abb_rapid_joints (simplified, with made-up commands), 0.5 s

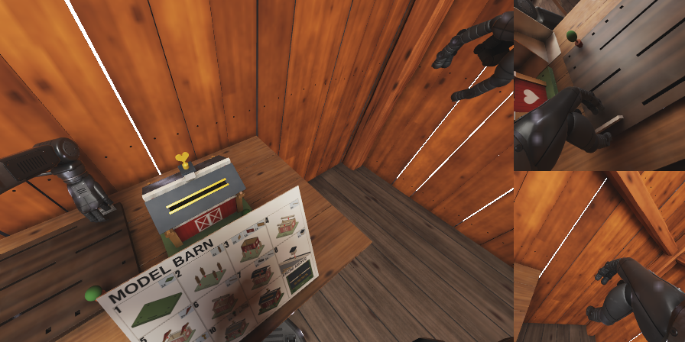R joints 151 92 -108 122 -95 64 -155, 407 -370 1291, 50 9 -86, 85 15 50, 51, tips 15 14 124, 24 80 125, 6 80 125, -10 40 66, -22 39 60. L joints 85 50 -115 47 117 -86 -157, 465 497 858, 23 14 -96, 82 50 27, 43, tips 15 -18 124, 24 -76 125, 6 -77 125, -10 -40 66, -21 -39 59. Torso joints 339. Base. Head -4 46. Camera 77 -5 1430, 68 -5 -73, -7 -100 0
T_ROB_R: MoveAbsJ [150.8,91.9,-107.7,121.9,-94.9,64.4,-154.6], v10, fine, tool0;
T_ROB_R: g_MoveTo 51.1;
T_ROB_R: Set_thumb [14.9,13.8,124.4];
T_ROB_R: Set_index [23.9,80.0,125.1];
T_ROB_R: Set_middle [6.0,79.8,124.9];
T_ROB_R: Set_ring [-9.9,40.0,66.2];
T_ROB_R: Set_little [-21.6,38.9,60.0];
T_ROB_L: MoveAbsJ [85.1,50.0,-114.6,47.3,116.8,-85.8,-156.8], v10, fine, tool0;
T_ROB_L: g_MoveTo 43.1;
T_ROB_L: Set_thumb [15.4,-18.1,124.4];
T_ROB_L: Set_index [23.9,-75.9,125.4];
T_ROB_L: Set_middle [6.4,-76.5,125.1];
T_ROB_L: Set_ring [-10.2,-40.1,65.6];
T_ROB_L: Set_little [-21.0,-39.1,59.4];
Set_torso [338.6];
Set_base [0.0,0.0,0.0];
Set_head [-3.8,46.3];

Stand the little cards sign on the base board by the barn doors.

T_ROB_R: MoveAbsJ [150.7,92.0,-107.7,121.9,-94.9,64.3,-154.6], v10, fine, tool0;
T_ROB_R: g_MoveTo 51.4;
T_ROB_R: Set_thumb [14.7,13.3,124.6];
T_ROB_R: Set_index [23.9,79.8,125.1];
T_ROB_R: Set_middle [6.0,79.6,124.9];
T_ROB_R: Set_ring [-10.0,40.1,66.0];
T_ROB_R: Set_little [-21.4,39.7,59.5];
T_ROB_L: MoveAbsJ [83.7,49.1,-115.1,45.8,117.7,-84.6,-157.7], v30, fine, tool0;
T_ROB_L: g_MoveTo 40.1;
T_ROB_L: Set_thumb [15.4,-19.3,124.5];
T_ROB_L: Set_index [23.5,-74.4,125.5];
T_ROB_L: Set_middle [6.4,-74.8,125.6];
T_ROB_L: Set_ring [-9.9,-40.1,65.7];
T_ROB_L: Set_little [-21.4,-39.1,59.7];
